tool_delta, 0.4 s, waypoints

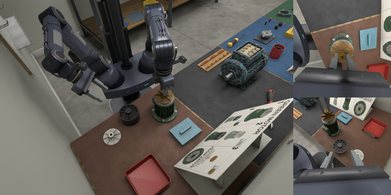R -246 585 500, 61 78 -10, -17 0 -99, 56. L 25 621 528, 0 100 0, 33 0 -94, 24. Base. Camera 795, -7 78 62, 100 9 0

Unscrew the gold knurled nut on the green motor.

R500500500 L499500499500500394490 B500500500
